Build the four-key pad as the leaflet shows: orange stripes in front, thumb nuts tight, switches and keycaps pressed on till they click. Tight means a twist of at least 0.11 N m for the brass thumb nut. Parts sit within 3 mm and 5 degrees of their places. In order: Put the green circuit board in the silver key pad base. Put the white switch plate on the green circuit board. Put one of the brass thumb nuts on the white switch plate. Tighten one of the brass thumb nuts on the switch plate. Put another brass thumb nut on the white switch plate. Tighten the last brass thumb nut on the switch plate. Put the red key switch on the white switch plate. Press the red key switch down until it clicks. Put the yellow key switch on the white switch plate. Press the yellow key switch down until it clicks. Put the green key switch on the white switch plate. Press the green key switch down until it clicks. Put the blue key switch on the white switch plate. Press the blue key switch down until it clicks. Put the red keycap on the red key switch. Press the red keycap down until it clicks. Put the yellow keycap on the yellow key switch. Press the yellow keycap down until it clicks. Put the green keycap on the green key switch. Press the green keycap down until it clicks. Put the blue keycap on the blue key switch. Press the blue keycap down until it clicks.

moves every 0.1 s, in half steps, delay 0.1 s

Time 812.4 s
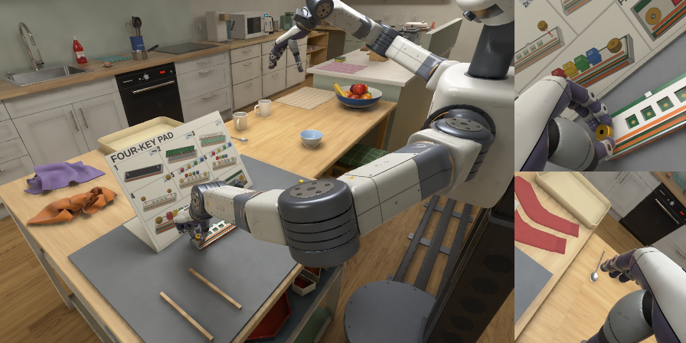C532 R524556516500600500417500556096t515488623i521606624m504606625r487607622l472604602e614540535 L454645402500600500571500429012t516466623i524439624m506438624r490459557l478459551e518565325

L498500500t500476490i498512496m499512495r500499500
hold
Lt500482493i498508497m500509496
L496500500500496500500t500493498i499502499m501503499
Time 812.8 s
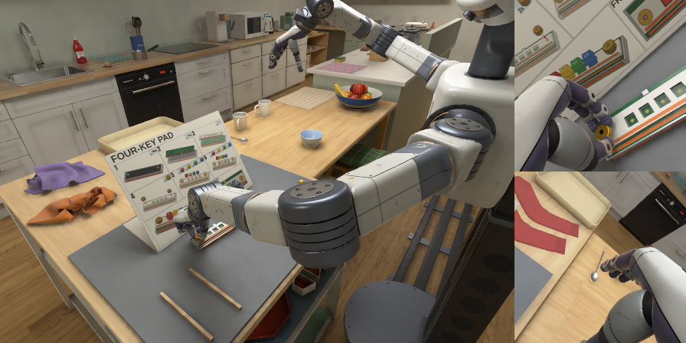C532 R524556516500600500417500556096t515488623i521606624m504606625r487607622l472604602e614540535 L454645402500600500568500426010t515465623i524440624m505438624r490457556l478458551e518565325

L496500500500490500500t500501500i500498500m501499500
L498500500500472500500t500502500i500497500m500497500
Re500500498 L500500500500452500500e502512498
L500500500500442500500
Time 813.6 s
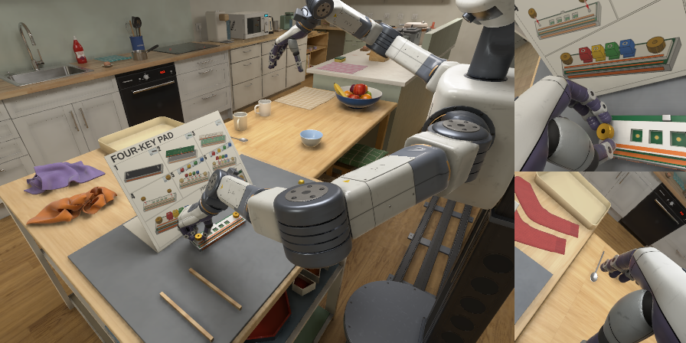C532 R524556516500600500417500556096t515488623i521606624m504606625r487607622l472604602e614540535 L454645401500600500599500483017t515468623i524436624m506435624r490457556l478458551e516568327

L498500504500390500500
L498500502498386500500
L500500504498388498500i500501500
L500500504498388498500e472516601
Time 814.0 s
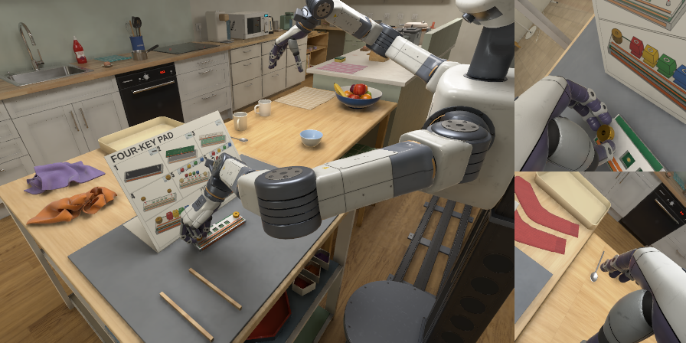C532 R524556516500600500417500556096t515488623i521606624m504606625r487607622l472604602e614540535 L454645402499600501582500557017t515469624i524437624m506436624r490457556l478458551e509570342

L500502502498400498500t500501501i499498501m500499501r500502510l501503508
L500502502498442498500t501489497i499503499m500504498r500502508l501503507
L502502500500494498500t503474490i498511496m500512495r500501504l501501504
L502500498500550500500t506460479i497520492m499520490r500500497l500499498
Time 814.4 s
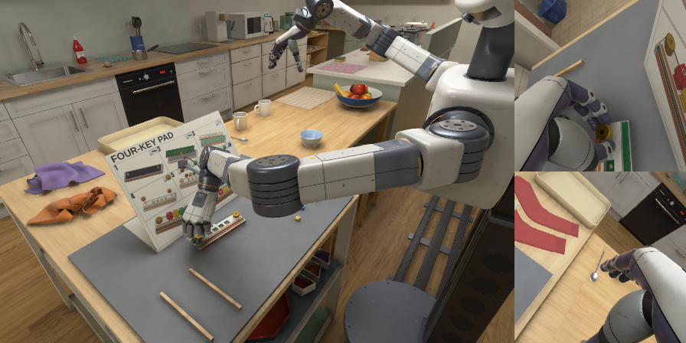C532 R524557516500600500417500556096t515488623i521606624m504606625r487607622l472604602e614540535 L454645403500600500541500591014t515466623i524437625m506437624r490460564l479461558e506573358

L500498496500588500500i497520492r500500497e515478427
L500498496500606500500t504464480r500500497l500500498
L500498496500612500500t502466482i497517494m501516493r500500497l500499498
L500498496500612500500t500470485i497513495m502513494l500499498
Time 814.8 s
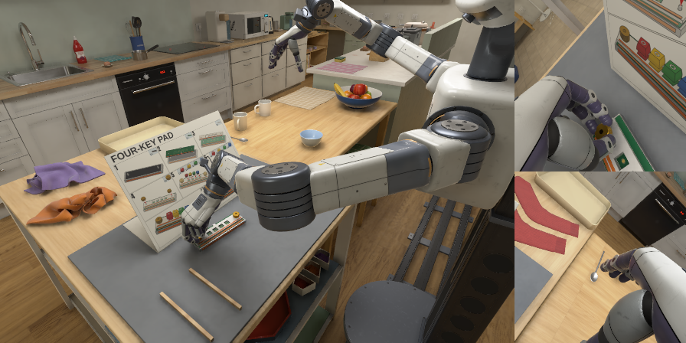C532 R524556516500600500417500556096t515488623i521606624m504606625r487607622l472604602e614540535 L454645403500600500585500552008t518463623i524440624m503440623r490459560l479460555e508570346

L499498494500614500500t499476489i497511496m502510496r500499497l500499498e541488410
L498500496502612500500t497481492i498508497m502508496l500499498
L498500496502606500500t496488496i499505499m501505499r500499498l500499498e531482443
L498500496502590500500t496492497i499503499m501503499r500499498
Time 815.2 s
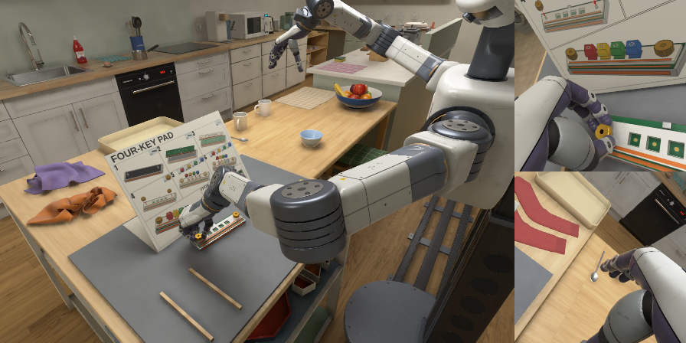C532 R524556516500600500417500556096t515488623i521606624m504606625r487607622l472604602e614540535 L454645402501600500597499476011t517464623i524439624m505438624r490459557l478458552e515568329

L498500498502570500500t497494498i499502499
L496500498502562500500t498495498m501503498r499499499
L496500498502550500500t499497499i500501500m500502499r500499500
Lt500499500i500500501m500501500r500500501
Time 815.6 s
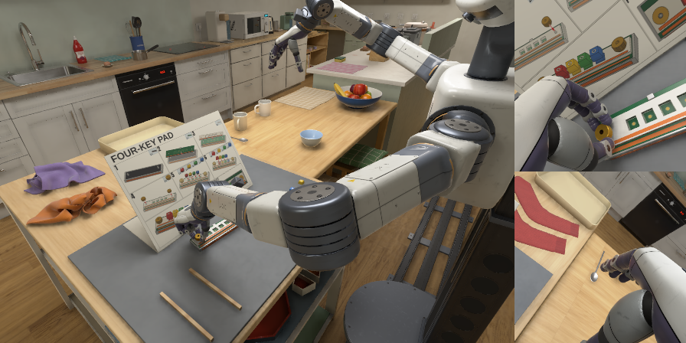C532 R524556516500600500417500556096t515488623i521606624m504606625r487607622l472604602e614540535 L454645402501600500574499433013t515466623i524439624m506437625r490458556l478458551e518566324

L498500498500496500500t500501500i500498500m499498500
L500500500500466500500t500502500i500497500m500497501r500501500
L500500500500446500500m500497500
L500500502500436500500m500499500
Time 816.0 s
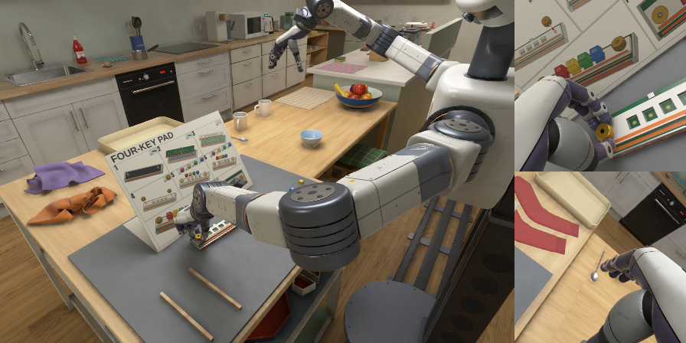C532 R524556516500600500417500556096t515488623i521606624m504606625r487607622l472604602e614540535 L454645401500600500579500439017t515468624i524436625m506435625r490458556l478458551e518566324

L500500502500422500500
L500500504500410502500m500501500
L500500504500400502500e467504559
L500500504500392500500t500502500i500501500r500500501l500501501
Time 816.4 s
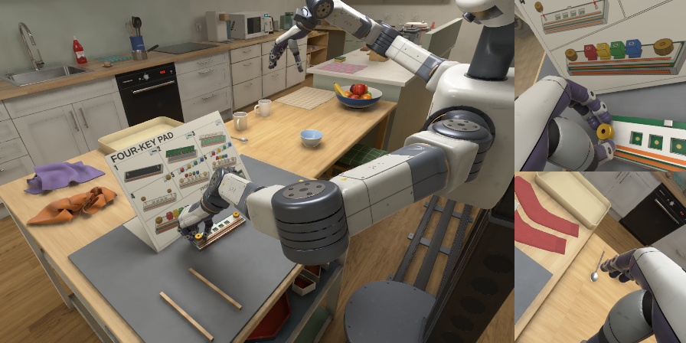C532 R524556516500600500417500556096t515488623i521606624m504606625r487607622l472604602e614540535 L454645402500600500600500491019t515469623i524435625m506434625r490458556l478458551e516568328

L498500504498388500500i499500500r500501502
L500502502498388498500t500502500i499500500e465514595
L500500502498386498500i500499500m500499500r500501502l500500501
L500500502498386500500t500500501i500501500m501502500r500501508l501502508e476516600
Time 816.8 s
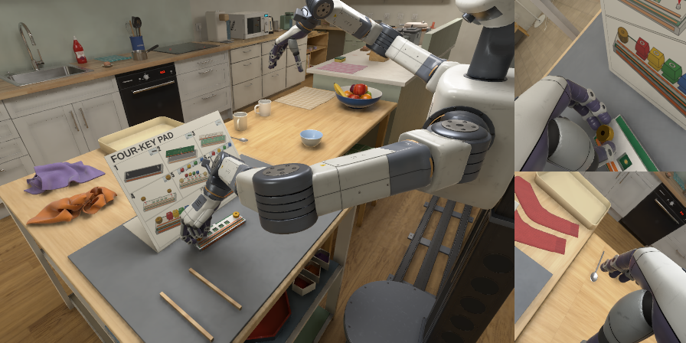C532 R524556516500600500417500556096t515488623i521606624m504606625r487607622l472604602e614540535 L454645402500600501577500564020t515471624i523436625m506435625r490459558l478459552e508570344

L502502502498420498500t500497501i500503500m501504500
L502502502498468498500
L502502500500526498500t501493498i500503499m500503499l500500501
L502500500500570500500t502483494i499507498m499507497r500499498l500500498
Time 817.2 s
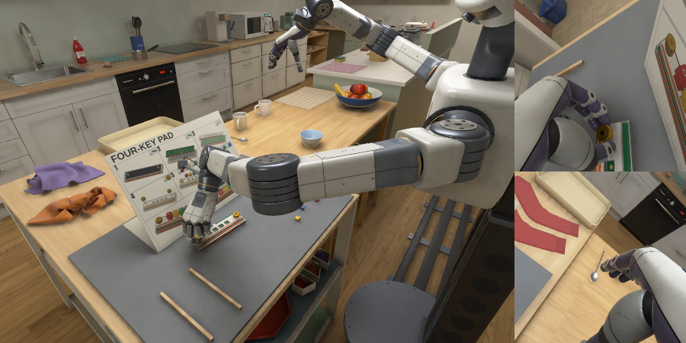C532 R524557516500600500417500556096t515488623i521606624m504606625r487607622l472604602e614540535 L453645402500600500543500590016t515469625i523438625m507437625r490460566l479461560e505572358

L502500498500598500500t502483494r500500497l501500497e517476419
L502500498500610500500t501484494i499508498m499508497
L500498496500612498500t501480492i499510497m500509496r500500497l501499497
L500498496500614498500t501478491i498511496m500510495r500500497
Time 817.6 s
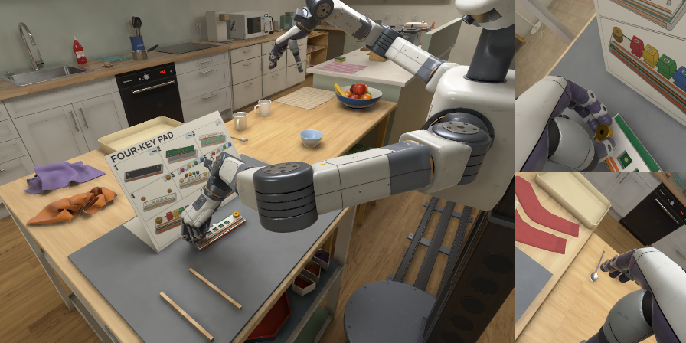C532 R524556516500600500417500556096t515488623i521606624m504606625r487607622l472604602e614541535 L454645402500600499590500543012t516466623i524439625m506438624r490460563l479461557e508569344

L500498496502612500500l500500498e540490418
L500498498502608500500t500480492i498510496m500509496r500500497l500500498
L500500498502596500500t500483493i499509496m500508496l500500498e523484456
L498500498502578500500t500484494i499509497m500508497r500499497l500499498
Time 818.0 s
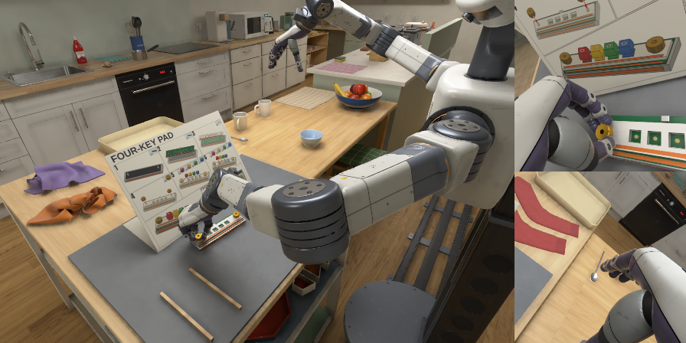C532 R524556516500600500417500556096t515488623i521606624m504606625r487607622l472604602e614540535 L454645402501600499595499468012t516465623i523439625m506438624r491460559l479460554e516567328

L498498498502566500500t500485494l500499498
L498498498502558500500t500483493i498509497m499509496
L498498500502540500500r499499499l500499499
L498498500l500499499
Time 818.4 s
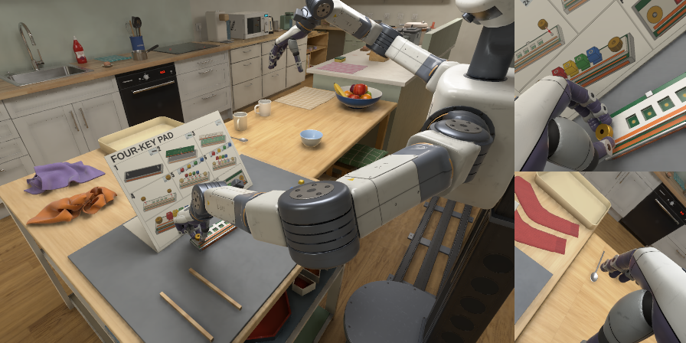C532 R524556516500600500417500556096t515488623i521606624m504606625r487607622l472604602e614540535 L454645401500600500571500429012t516465623i524439625m506438624r491459557l479459552e518566324

Lt500484494m500508497r499499499
Lt499486496i499508498m500506498r500499499
Lt499487496i499507498r500498499
Lt499492498i499504499m500504499r500499500
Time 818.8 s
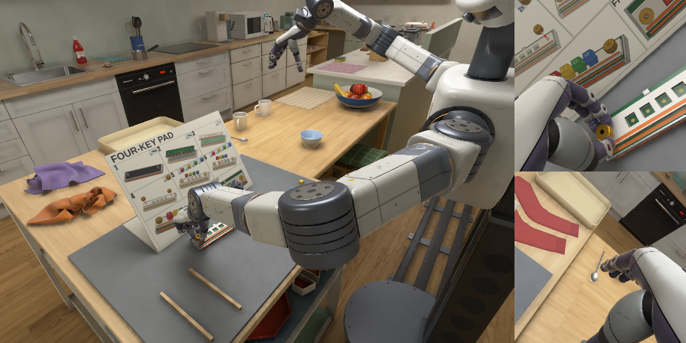C532 R524556516500600500417500556096t515488623i521606624m504606625r487607622l472604602e614540535 L454645402500600500568500427012t516466623i523439625m506439624r490458556l478458551e518566324

L500498500500496500500t500498499i500501499m500501499r500501500
L500500500500486500500t500501500i500498500m500498500
L500500500500464500500t500501500i500498500
L500500500500448500500
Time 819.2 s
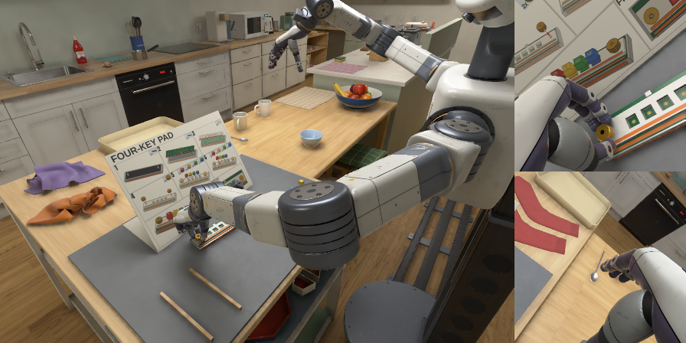C532 R524556516500600500417500556096t515488623i521606624m504606625r487607622l472604602e614540535 L454645402500600500573500432015t516468624i524437625m506437624r490458556l478458551e518566324

L502500500500440500500
L502500502500426500500t500500499
L500500502500412500500
L500500502500398500500e467504559
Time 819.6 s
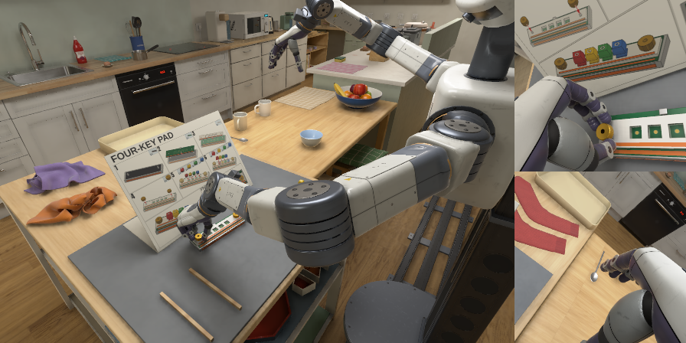C532 R524556516500600500417500556096t515488623i521606624m504606625r487607622l472604602e614540535 L454645402500600500596500473017t516468623i524436625m506436625r490459556l478458551e517566326

L500500502498392500500
L498500504498390500500
L500502504498388500500i500501500e462508598
L500502502498386500500
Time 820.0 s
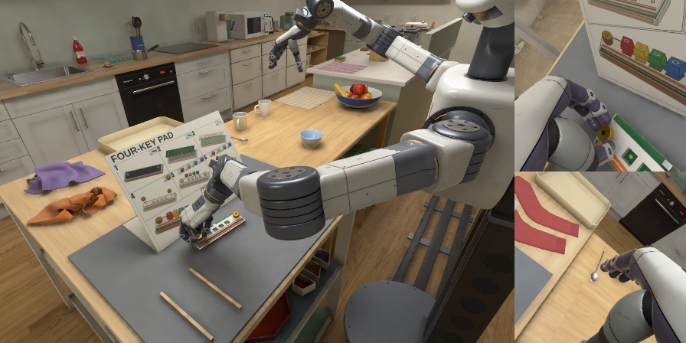C532 R524556516500600500417500556096t515488623i521606624m504606625r487607622l472604602e614540535 L454645402500600501589500546018t515469623i523436625m506436625r490459556l478458551e510568339

L498500502498386500500t500501501i500499501m500500501r500500503l500501502
L502500502498416498500t500495499i500502499m500503499r500501510l501503508
L502502502500462498500t502477492i499511496m500511495r500501507l501502506
L502502500500520498500t505463482i497520492m499519491r500500501l501500502
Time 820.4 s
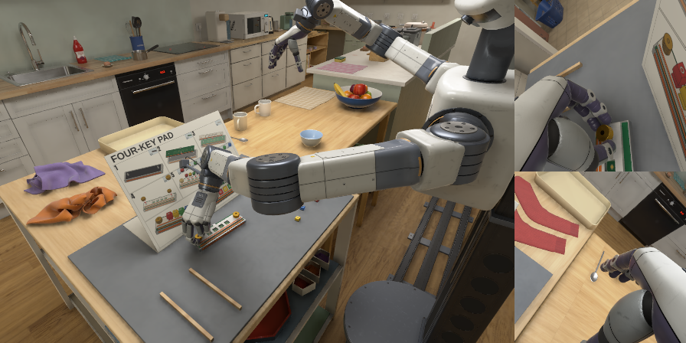C532 R524556516500600500417500556096t515488623i521606624m504606625r487607622l472604602e614540535 L454645402499600500542501591015t515468623i523437625m506437625r490460562l479461556e505571357

L502500498500568498500t504468485i497517494m499517492l501499498e510482445
L500500496500596500500t504469485i497516494m500517492
L502500496500610500500t503466482i497518493m501517492r500500497l500500498
L502500496500612500500t502467483i498516493m500516492l500500498e533484403
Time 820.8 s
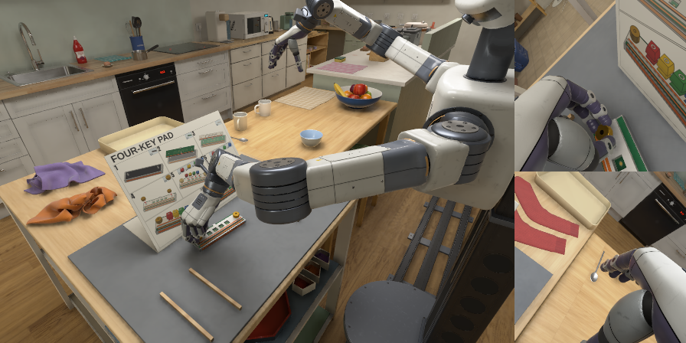C532 R524556516500600500417500556096t515488623i521606624m504606625r487607622l472604602e614540535 L454645402500600500579500561010t518465623i523440624m506439624r490459561l479460555e507569349

L500500498500614500500t500472487i498514495m499513494r500499497l500500498
L500500498500614500500t499478490i498511496m499511495l500499498
Re500500500 L500500496502612500500t498483494i498508498m501508497r500499498l500499498e536490432
L498500496502598500500t497489496i499505498m500505498
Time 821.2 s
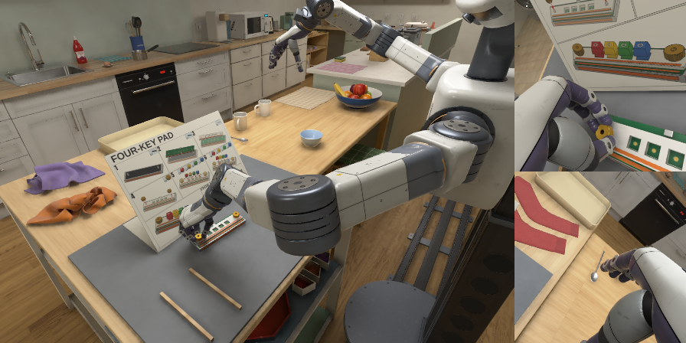C532 R524556516500600500417500556096t515488623i521606624m504606625r487607622l472604602e614540535 L454645402500600499599500487010t517465623i524439624m505439624r490459558l479459552e514567331

L498500498502578500500t497491497i499505498r499499498l500499499
Re500500500 L498502498500564500500t497492498i499504499m500504499e507490489
L498500498500560500500t498491497m501505498
L498500498502542500500t500495499i500502500m500503499
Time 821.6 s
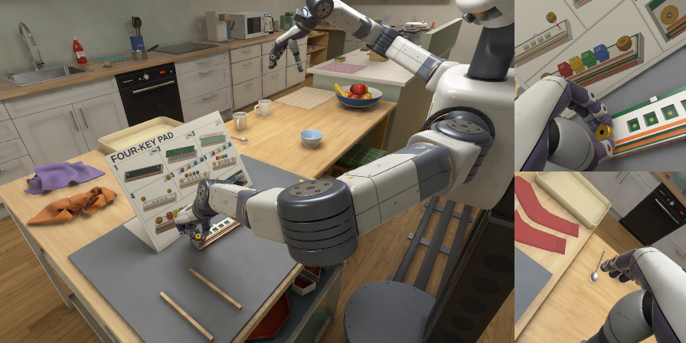C532 R524556516500600500417500556096t515488623i521606624m504606625r487607622l472604602e614540535 L454645402500600499578499438012t515466623i524439625m505438625r490458556l478458551e517565325

L498502498502516500500t501500500i500500499m500500499r501501501l500501500
L498502498502486500500t501502500i500498500m499498500
Re500500500 L500502500500460500500i500498500e502512496
L500502500500444500500
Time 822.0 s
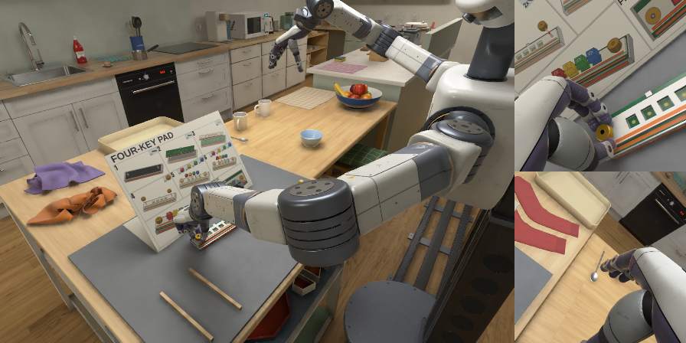C532 R524556516500600500417500556096t515488623i521606624m504606625r487607622l472604602e614540535 L454645401500600500575500434016t516468624i524437625m505437625r491459557l478459551e518565325

L500500500500434500500m500499500
L500498502500422500500
L500498504500408500500
L500500504500398500500
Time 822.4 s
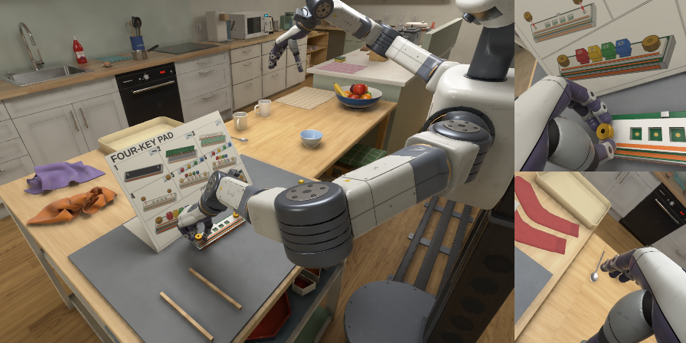C532 R524556516500600500417500556096t515488623i521606624m504606625r487607622l472604602e614540535 L454645401500600500598500478017t516468623i524436625m505435625r491459557l478459551e517567326

L498500504500392500500e460504580
L498500504498388500500
L498500504498386500500
L500502502498386500500
